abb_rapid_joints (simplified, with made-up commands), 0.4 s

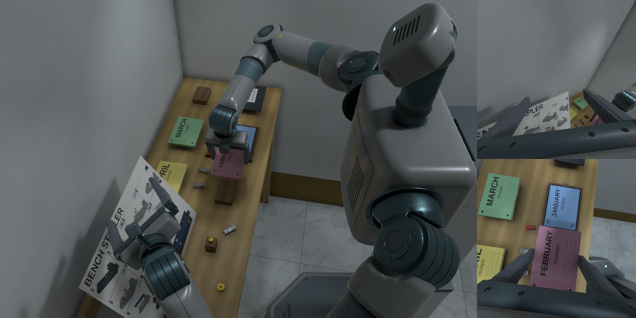R joints 58 59 -85 126 -120 98 -12, 424 -366 103, -5 -28 -96, -99 17 0, 104. L joints 37 30 -28 120 -113 58 18, 634 31 386, 46 -84 -29, -72 -55 43, 128. Torso joints 828. Base. Camera 369 611 1203, 2 -66 -75, -100 -2 -1
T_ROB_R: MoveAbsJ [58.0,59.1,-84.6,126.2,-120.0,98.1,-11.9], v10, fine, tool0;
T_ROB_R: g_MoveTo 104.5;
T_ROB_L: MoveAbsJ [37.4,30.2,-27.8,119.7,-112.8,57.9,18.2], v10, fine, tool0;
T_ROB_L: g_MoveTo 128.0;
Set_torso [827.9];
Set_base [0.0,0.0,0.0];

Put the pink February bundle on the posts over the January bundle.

T_ROB_R: MoveAbsJ [55.8,73.1,-84.0,123.9,-121.3,88.6,-25.2], v300, fine, tool0;
T_ROB_R: g_MoveTo 100.0;
T_ROB_L: MoveAbsJ [37.5,30.2,-27.8,119.7,-112.9,57.9,18.3], v10, fine, tool0;
Set_base [0.2,0.0,0.0];
